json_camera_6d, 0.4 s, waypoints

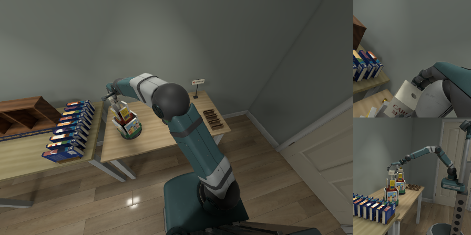R -397 -126 740, -32 50 81, -56 -78 26, 55, tips 17 11 124, 21 82 125, 4 80 127. Base. Head -9 50. Camera 874, 0 -64 -77
{"arm": {"position": [-0.397, -0.126, 0.740], "rotation": [-0.764, 0.372, -0.527, -0.563, -0.784, 0.263], "gripper": 0.055, "thumb": [0.017, 0.011, 0.124], "index": [0.021, 0.082, 0.125], "middle": [0.004, 0.080, 0.127]}, "base": [0.000, 0.000, 0.000], "head": [-0.158, 0.878]}

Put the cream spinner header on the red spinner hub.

{"arm": {"position": [-0.397, -0.115, 0.754], "rotation": [-0.668, 0.592, -0.452, -0.723, -0.660, 0.203], "gripper": 0.040, "thumb": [0.016, 0.027, 0.123], "index": [0.021, 0.071, 0.124], "middle": [0.004, 0.072, 0.123]}, "base": [0.000, 0.000, 0.000], "head": [-0.156, 0.878]}
